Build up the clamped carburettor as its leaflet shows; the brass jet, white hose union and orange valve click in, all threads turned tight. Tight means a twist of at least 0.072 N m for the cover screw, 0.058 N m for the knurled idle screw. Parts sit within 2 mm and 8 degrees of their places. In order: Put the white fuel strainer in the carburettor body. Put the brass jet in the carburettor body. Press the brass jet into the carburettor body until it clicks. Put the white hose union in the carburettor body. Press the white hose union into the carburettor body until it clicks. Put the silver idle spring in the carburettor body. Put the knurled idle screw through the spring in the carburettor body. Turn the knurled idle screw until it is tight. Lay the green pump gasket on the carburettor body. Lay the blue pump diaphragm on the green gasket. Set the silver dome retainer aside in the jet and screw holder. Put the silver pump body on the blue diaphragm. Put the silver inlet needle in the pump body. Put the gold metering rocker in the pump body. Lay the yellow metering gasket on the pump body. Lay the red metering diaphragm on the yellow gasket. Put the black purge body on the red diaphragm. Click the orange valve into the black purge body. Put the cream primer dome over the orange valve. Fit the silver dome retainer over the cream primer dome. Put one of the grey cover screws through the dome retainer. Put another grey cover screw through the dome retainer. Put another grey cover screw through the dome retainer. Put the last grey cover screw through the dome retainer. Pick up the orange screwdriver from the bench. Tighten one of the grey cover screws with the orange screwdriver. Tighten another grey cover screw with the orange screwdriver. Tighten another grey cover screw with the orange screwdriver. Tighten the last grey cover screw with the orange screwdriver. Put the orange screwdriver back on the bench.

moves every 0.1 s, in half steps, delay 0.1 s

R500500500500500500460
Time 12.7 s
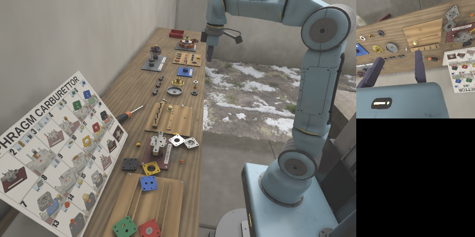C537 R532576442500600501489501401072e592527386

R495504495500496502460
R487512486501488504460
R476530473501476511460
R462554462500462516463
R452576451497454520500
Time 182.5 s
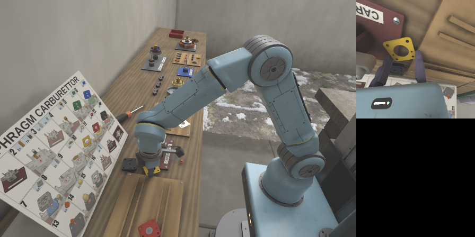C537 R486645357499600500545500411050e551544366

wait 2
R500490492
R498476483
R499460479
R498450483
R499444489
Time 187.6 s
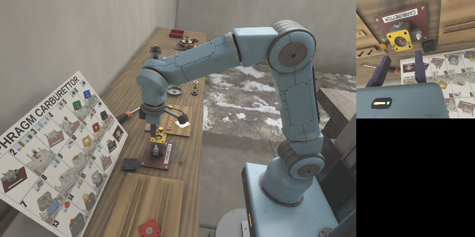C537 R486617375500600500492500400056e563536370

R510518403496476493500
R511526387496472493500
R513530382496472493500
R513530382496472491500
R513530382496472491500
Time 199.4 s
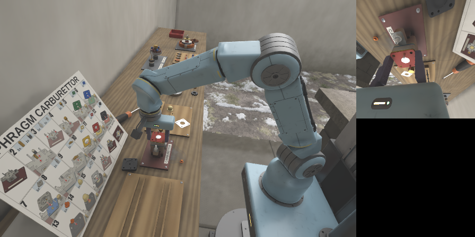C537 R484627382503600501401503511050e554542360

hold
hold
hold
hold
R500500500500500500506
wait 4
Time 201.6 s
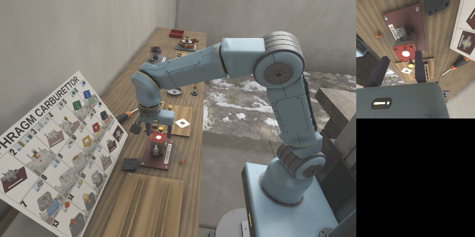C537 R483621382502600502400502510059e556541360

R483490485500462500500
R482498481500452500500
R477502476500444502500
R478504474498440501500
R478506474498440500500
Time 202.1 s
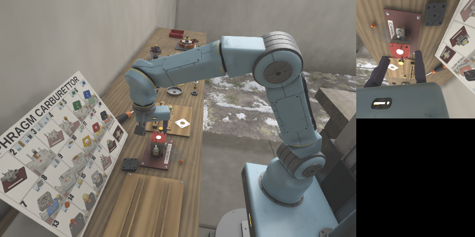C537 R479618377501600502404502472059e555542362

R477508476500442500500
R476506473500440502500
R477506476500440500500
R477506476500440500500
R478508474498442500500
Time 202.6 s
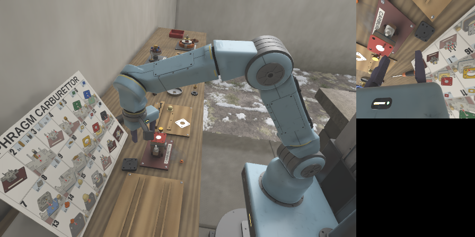C537 R472620370500600502434502425059e550545363

R478508474498442500500
R477514476500440500500
R479520476498442500500
R480526481498450500500
R483534484500460500500
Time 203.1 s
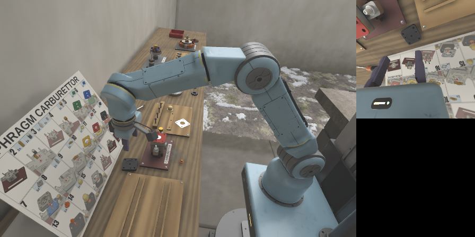C537 R467623364501600501479501402059e545549364

R491546487500474502500
R495560495500486502500
R498556500500496500500
R500548500
R500524500
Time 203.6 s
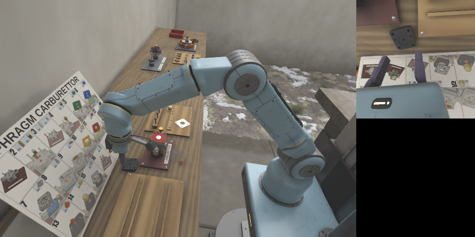C537 R464636361501600501506501400059e539554365

hold
hold
R500500500
R500502500
R498512501
R496524501
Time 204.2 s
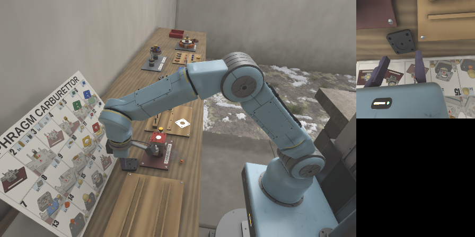C537 R464640361500600501506501400059e538555365

R498528501500500502500
R500522500
R500514502
R500512502
hold
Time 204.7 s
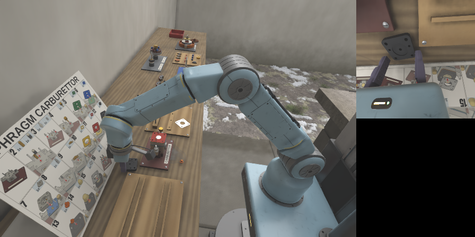C537 R463645361500600500506500400059e536557365

hold
R500500500500500500487
hold
hold
hold
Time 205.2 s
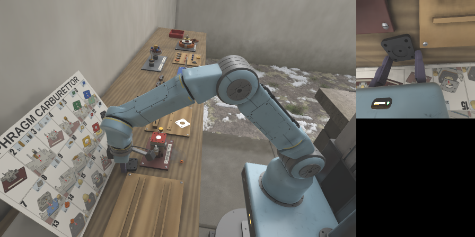C537 R463646361500600500506500400050e536557365

hold
R500500500500500500495
hold
hold
R500482500
R500460500
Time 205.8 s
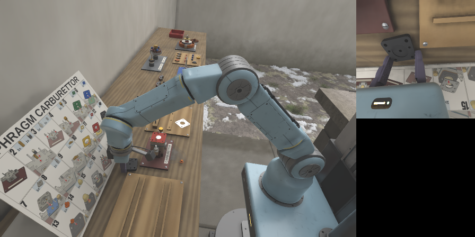C537 R463646361500600500506500400050e536557365

R500436500
R500422500
R503428503500508500500
R507442506500520500500
R512458509500534498500
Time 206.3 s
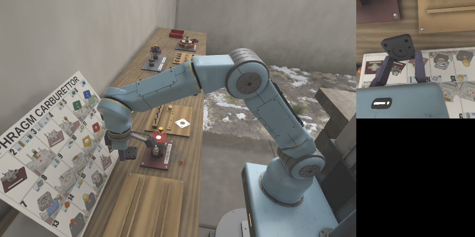C537 R463630362499600501504501400050e541552365

R515466514500546498500
R517476515500554500500
R518482517500558500500
R520486519500560500500
R518492519500560500500
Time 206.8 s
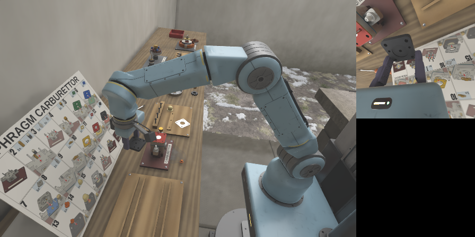C537 R468621365500600501461501408050e546547364

R518492517500560500500
R518494517500558500500
R520496517500558500500
R520496517498560500500
R518494517498560500500
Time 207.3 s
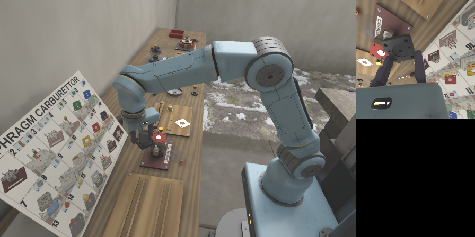C537 R473619370500600501418500443050e551544362

R518494519500558500500
R520494519500558500500
R520494517500560500500
R518496517500560498500
R518496517500560498500
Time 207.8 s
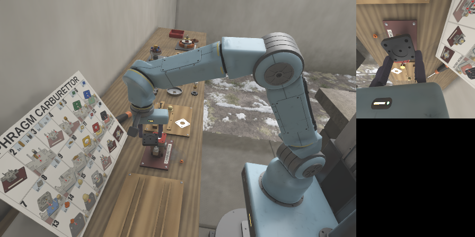C537 R478618375499600500400499495050e555541360

R518496519500560500500
R520494517500560502500
R520494517500560500500
R520494519500560500500
R518496519500558500500
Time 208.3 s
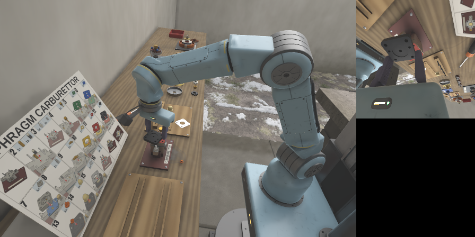C537 R483617380499600501413499550050e558540358

R518494517500558500500
R518494517500560500500
R520496517500558500500
R520496519500560500500e506500485
R518498517500560500500e504502483
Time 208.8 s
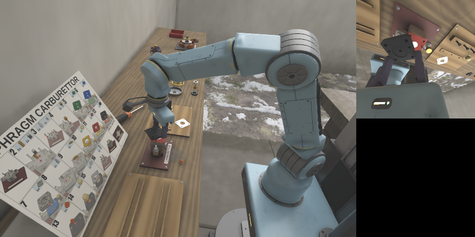C537 R489615385500600501453499588050e561538355

R518500517500558500500e502502484
R518502517500554500500e501500488
R515508514500544500500
R510512509500532500500
R505522505500520500500
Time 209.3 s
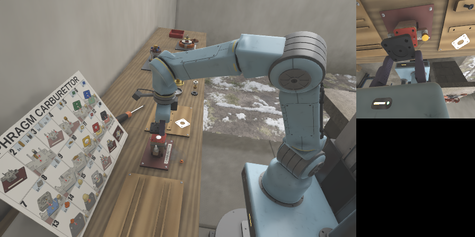C537 R493616389500600501502499600050e562539351

R501528502
R500520502
hold
hold
R500502500
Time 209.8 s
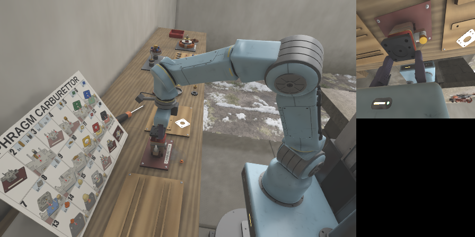C537 R494620390500600501511499599050e560540350

hold
R502502499
R502502499500500498500
R502504499
R500506500
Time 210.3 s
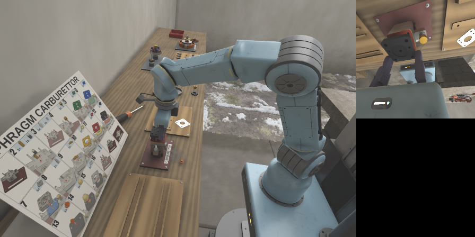C537 R494621390500600502511498599050e560540350

R500506500
R500506500
R500506500
R500510500
R498512500
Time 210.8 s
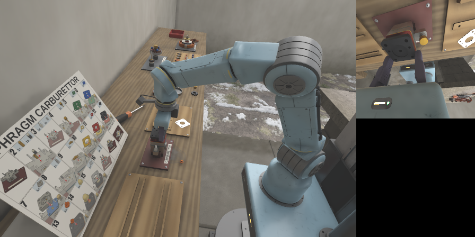C537 R495623390501600501511498599050e559540350

R498512500
R500508502
R500506502
R498504500
R498502500
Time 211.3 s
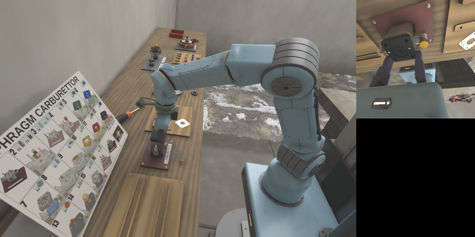C537 R495625390501600502511498599050e558541349

hold
hold
R498500500500500500510
R498500500500500500506
hold
hold
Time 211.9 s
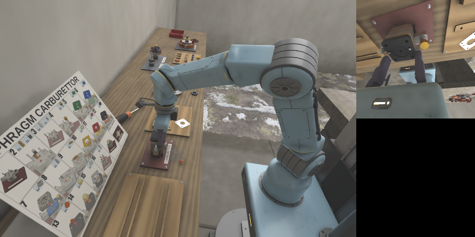C537 R494625390501600501511498599056e558542349

hold
R501498502
hold
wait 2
R500484500
R500468500500500500460
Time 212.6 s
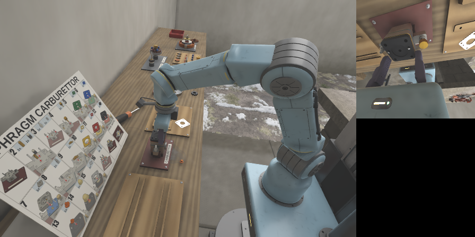C537 R494625390501600502511498599056e558541350

R502462499500496502460
R503468495500492500460
R511486488500482500500
R519504480500472500500
R529518474500460500500
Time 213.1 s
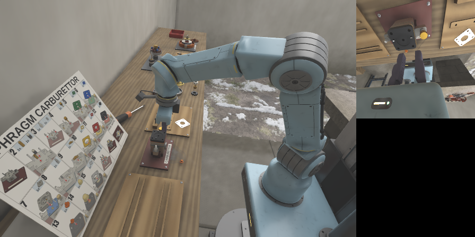C537 R496617389500600501504498600015e563538351

R534528469500450500500
R537532468500446498500
R537534468500446498500
R537536468500448500500
R536536470498450500500
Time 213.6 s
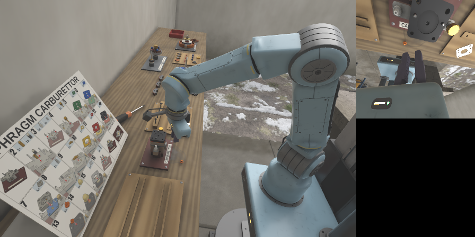C537 R505625381500600502459499591013e571534352

R529534474498458500500
R519532482500470500500
R511532490500482500500
R505530495
R500518500
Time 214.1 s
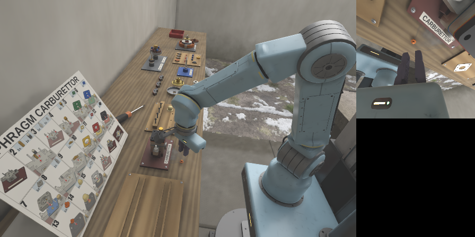C537 R511633375500600501432499573013e573533354

R500506500
hold
hold
R500514500
R500528502
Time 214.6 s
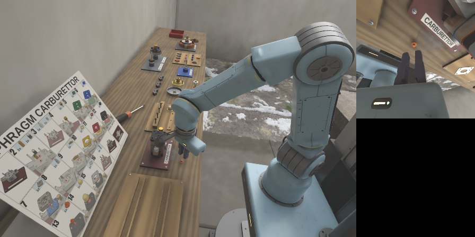C537 R511637375500600501431499572013e571533353

R500532502
R500528500
R500520498
R502512499
R502504499
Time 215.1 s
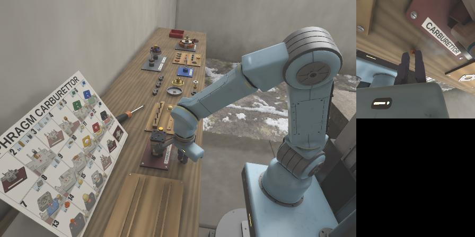C537 R511644375500600501431499572013e566536352

hold
hold
R500500500500500500487
hold
hold
hold
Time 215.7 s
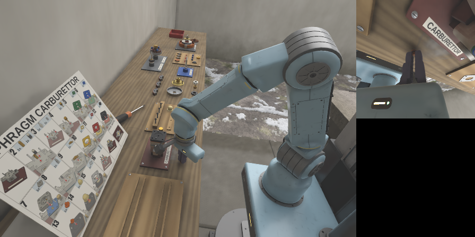C537 R512644375500600501431499572005e566536352

hold
hold
hold
hold
R500486500
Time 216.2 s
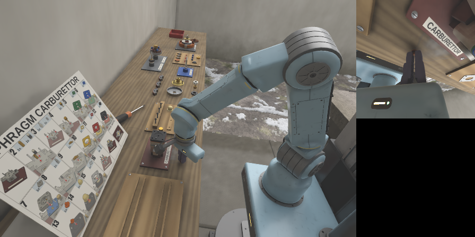C537 R512644375500600501431499572004e566536352

R500468500
R500448500
R496434501500498500500
R484428504500494500500
R470430511500486500500
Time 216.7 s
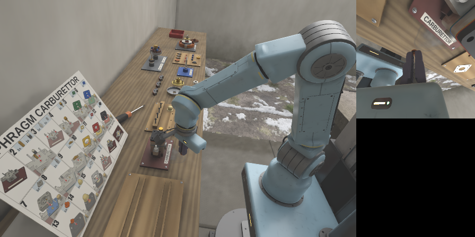C537 R511632375500600501430499572004e573533354

R450438520500476498500
R433446529500470500500
R429460530500468500500
R433470529500470500500
R447488522500478500500
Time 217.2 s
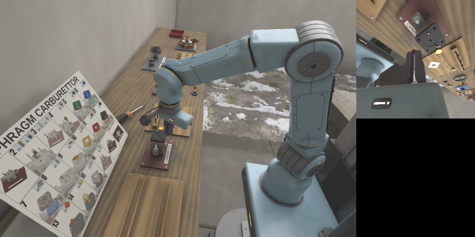C537 R496617381500600501415500553004e569534357

R468506515500486502500
R484520508500492502500
R495526503
R500518500
hold
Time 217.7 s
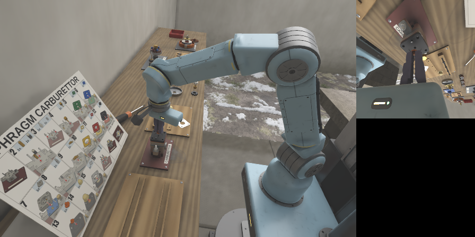C537 R490620384500600501410500544004e561538358

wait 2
R500502500
R500506502
R499508504
R500506502
R500506500
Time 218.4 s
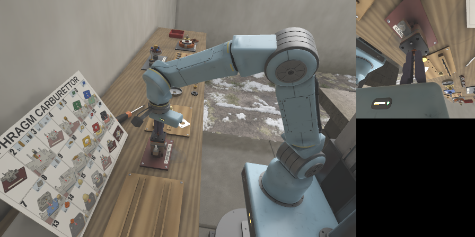C537 R489621384500600501410500545004e560538358

R500506500
R500506500
R502506500
hold
R500502500
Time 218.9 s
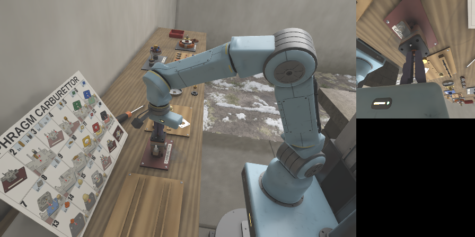C537 R490623385500600501410500545004e560539358

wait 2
R500506500
R500510500
R500514500
R500516500
R500518500
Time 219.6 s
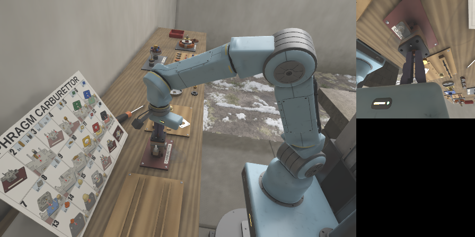C537 R490623385499600501410499545004e560539358

R500518500502500499500
hold
hold
R500510500
R500502500500500498510
R500502500500500500506
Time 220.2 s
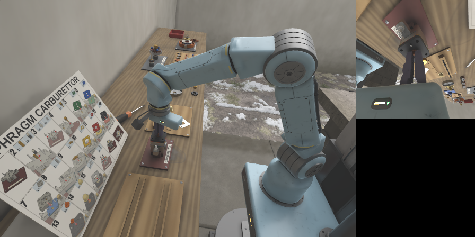C537 R490623385500600501410499545004e560539358

hold
hold
R500498500
hold
R498498501
R498498501
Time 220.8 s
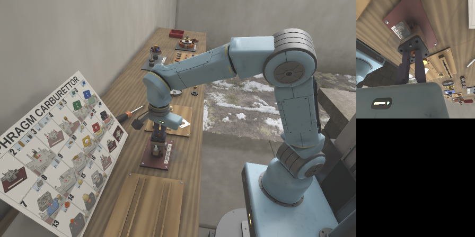C537 R490624385500600501410499545012e560539358

hold
hold
R500484500
R501470502500498500518
R502472515500494500500
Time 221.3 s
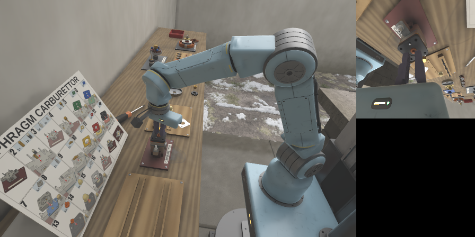C537 R489621385500600501410499544012e560538358

R502486533500488498500
R505498563500478500500
R509506589500468500500
R509510605500462500500
R509514612500458500500
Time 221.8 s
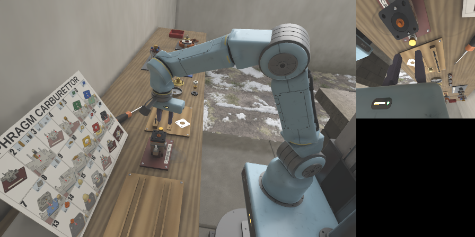C537 R491619401500600501403500526030e560538365

R511514614500458500500
R510512616500458500500
R509514613500458500500
R510514616502456500500
R510514610502458500500
